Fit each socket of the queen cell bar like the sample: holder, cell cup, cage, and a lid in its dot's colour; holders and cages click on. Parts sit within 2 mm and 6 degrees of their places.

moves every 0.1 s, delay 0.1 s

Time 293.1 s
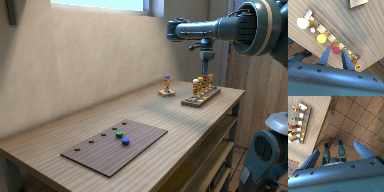C517 R662508539499600500600501510110e732473518 L581564558499600500509500600038e531504501

L462501466500499499500
L459507462
L460508462499499500500
L461508462
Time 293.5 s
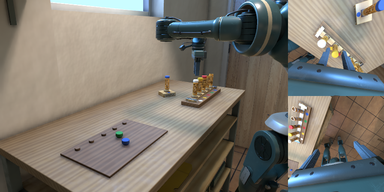C517 R662508539499600500600501510110e732473518 L566563545500600501508499600038e518504486

L461508461
L461509460500499500500
L462509460
L462508460500499501500
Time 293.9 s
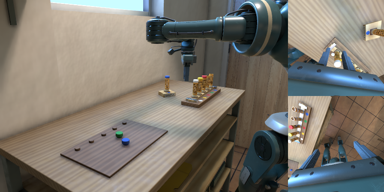C517 R662508539499600500600501510110e732473518 L549567529500600500508499600038e509504465

L462508460
L463508459499499500500
L464509459
L464509459500499500500
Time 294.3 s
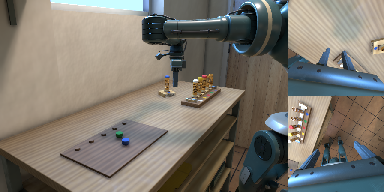C517 R662508539499600500600501510110e732473518 L533570512500600500506500600038e506503442

L464508458
L464508457500499500500e511495453
L465508457
L466508458500499501500
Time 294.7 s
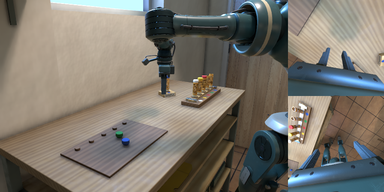C517 R662508539499600500600501510110e732472518 L518573494500600500505500600038e509500421

L466509457499499501500
L467508457499499500500
L467508456500499500500e517496472
L467508456e517498474
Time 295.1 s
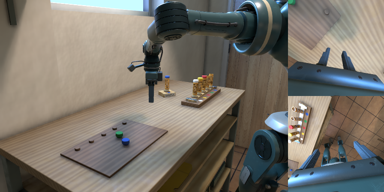C517 R662508539499600500600501510110e732472518 L503577476500600500504500600038e516497406

L468508455500499500500e516498477
L468508455e514499481
L469508455500499500500
L469509455500499501500
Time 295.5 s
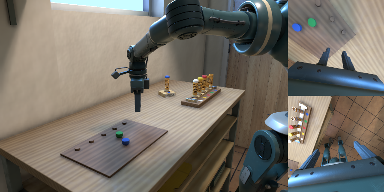C517 R662508539499600500600501510110e732472518 L491580460500600500503500600038e523496396

L470510456
L475514462499499500500e505506494
L482516471
L490515484
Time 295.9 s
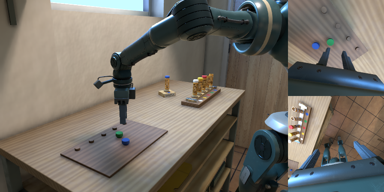C517 R662508539499600500600501510110e732472518 L478584441500600500502500600038e526497392

L496512494500500501500
L499507500
hold
hold
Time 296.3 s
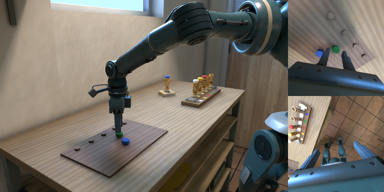C517 R662508539499600500600501510110e732472518 L474590435500600500501500600038e525499392

hold
L500507500
L500514500
L500515500
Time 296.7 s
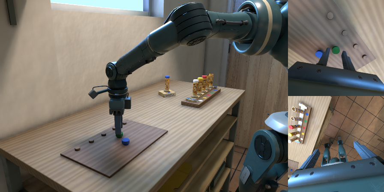C517 R662508539499600500600501510110e732472518 L474592435500600500501500600038e525499393

L500510500
L500505501
hold
hold
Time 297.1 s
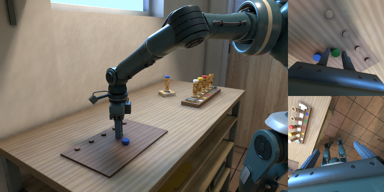C517 R662508539499600500600501510110e732472518 L474596436500600500501500600038e524501394

L500500499500500500486
hold
hold
hold
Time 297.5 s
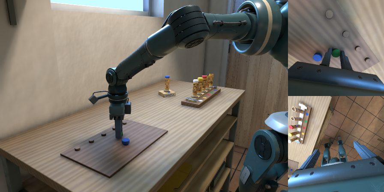C517 R662508539499600500600501510110e732472518 L474596435500600500501500600026e524501394

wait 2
L501490502
L504481506e505496494
L512476518
L520477531
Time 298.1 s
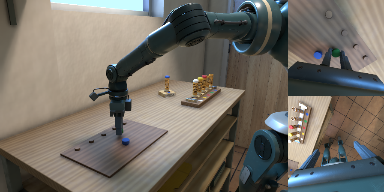C517 R662508539500600500600501510110e732472518 L475592437500600500501500600026e525500393

L527482540500501500500
L530487545e492497510
L532490546500501499500e489500514
L532490547e487502517
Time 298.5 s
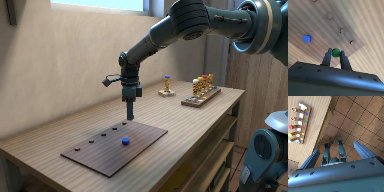C517 R662508539500600500600501510110e732472518 L484585449499600500502500600026e524496395

L533490546
L533490546500501500500
L533490545
L534490545
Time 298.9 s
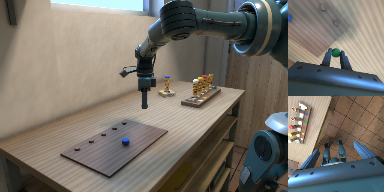C517 R662508539499600500600501510110e732473518 L498580469500600500503500600026e518497403

L534490545500501500500e483509532
L534490545
L534490545500501499500
L535490544
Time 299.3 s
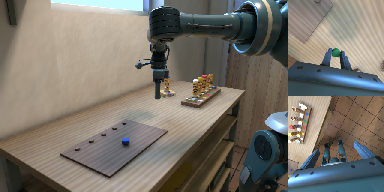C517 R662508539499600500600501510110e732472518 L514575490499600500504500600026e511500417

L536489544
L536489544501501500500
L536490544
L536490543500501500500
